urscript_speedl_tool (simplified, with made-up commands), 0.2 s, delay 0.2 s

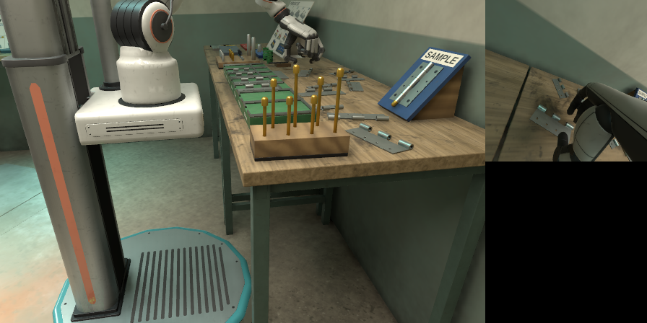R 240 257 1437, 4 100 1, 96 -3 -29, 28, tips 23 32 155, 23 101 157, 9 62 105, -14 57 94, -30 55 85. Base. Camera 1118, -1 43 90, 100 2 0

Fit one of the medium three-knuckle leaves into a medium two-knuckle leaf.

speedl(in_tool([0.039, 0.017, 0.032, 0.00, 0.00, 0.00]), a=5)
rq_move(203)
set_thumb([0.000, 0.000, 0.000])
set_index([0.000, 0.000, 0.000])
set_middle([0.000, 0.000, 0.000])
set_ring([0.000, 0.000, 0.000])
set_little([0.000, 0.000, 0.000])
set_base([0.000, 0.000, 0.00])
